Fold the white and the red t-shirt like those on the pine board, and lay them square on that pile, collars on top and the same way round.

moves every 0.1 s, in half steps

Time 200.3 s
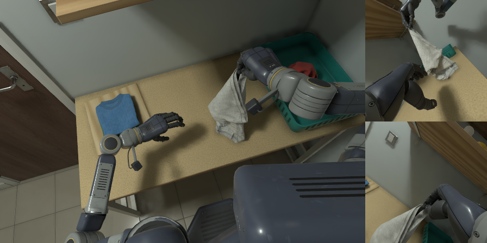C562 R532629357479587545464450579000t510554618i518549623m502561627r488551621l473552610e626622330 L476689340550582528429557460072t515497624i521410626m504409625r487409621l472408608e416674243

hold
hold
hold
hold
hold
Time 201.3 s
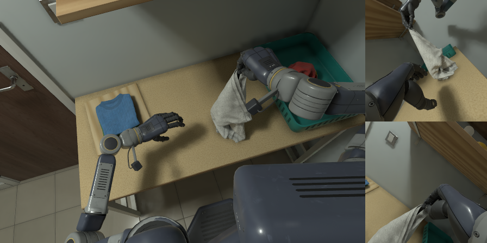C562 R532629357479587545464450579000t510554618i518549623m502561627r488551621l473552610e626622330 L476689340550582528429557460072t515497624i521410626m504409625r487409621l472408608e416674243

hold
hold
hold
hold
hold
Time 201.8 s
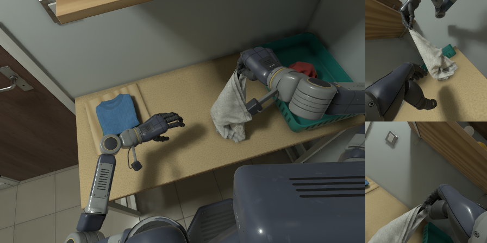C562 R532629357479587545464450579000t510554618i518549623m502561627r488551621l473552610e626622330 L476689340550582528429557460072t515497624i521410626m504409625r487409621l472408608e416674243

hold
hold
R504506500499500498500
R509512500
R514520501497500499500
R518528504495500498500
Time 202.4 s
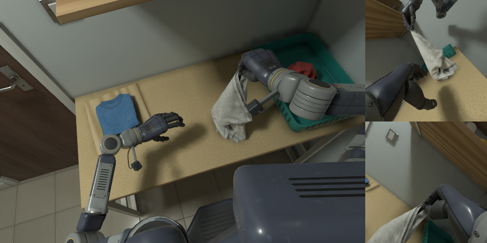C562 R534632357480587544464451580000t510554618i518549623m502561627r488551621l473552610e628624329 L476689340550582528429557460072t515497624i521410626m504409625r487409621l472408608e416674243

R519536506494500497500
R522538506494500497500
R523540508494500497500e525528479
R523540508494500497500
R520540507494500497500
